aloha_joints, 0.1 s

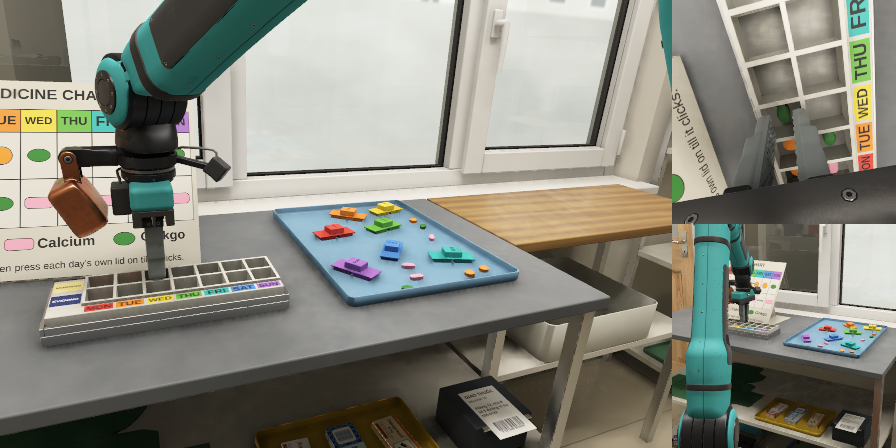R joints -19 15 103 0 61 -64, 730 234 52, 0 0 -100, -99 12 0, 17. Camera 109 324 331, 81 -48 -34, -49 -87 5
[-0.336, 0.268, 1.800, 0.001, 1.065, -1.113, 0.15]

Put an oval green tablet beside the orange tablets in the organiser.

[-0.352, 0.275, 1.780, 0.000, 1.080, -1.097, 0.06]
